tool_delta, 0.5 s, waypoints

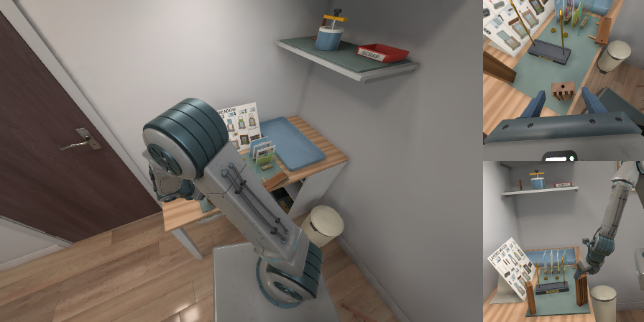R -165 631 401, 35 79 51, 83 0 -56, 72. Camera 810, 0 74 67, 100 0 0

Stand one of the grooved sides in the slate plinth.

R482500559
